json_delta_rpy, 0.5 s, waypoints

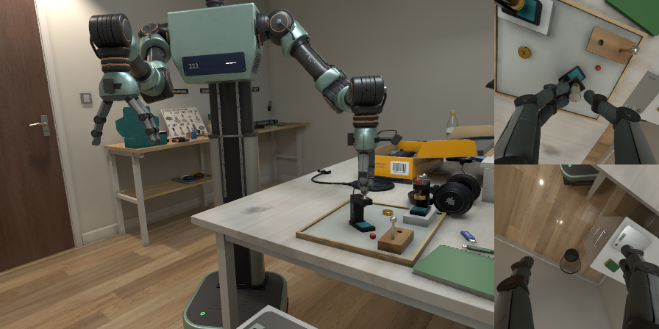R 615 -85 1037, 0 0 -100, 0 100 0, 126, tips 0 -75 146, 12 74 147, -12 74 147. L 458 468 879, 0 0 -100, 97 -23 0, 21, tips 0 19 146, 12 -18 147, -12 -19 147. Base. Camera 1317 338 1108, -96 -19 -19, -18 98 -6

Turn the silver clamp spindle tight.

{"right": {"position": {"x": -0.1, "y": 0.0, "z": -0.1}}, "left": {"position": {"x": -0.5, "y": -0.1, "z": -0.3}, "rotation": {"roll": 0.0, "pitch": 0.0, "yaw": -1.0}, "grip": 0.00, "thumb": {"thumb_x": 0.0, "thumb_y": -7.5, "thumb_z": -0.4}, "index": {"index_x": 0.0, "index_y": 9.5, "index_z": 0.1}, "middle": {"middle_x": 0.0, "middle_y": 6.5, "middle_z": -0.3}}, "base": {"forward": -0.2, "left": -0.3, "turn_left": 0.0}}
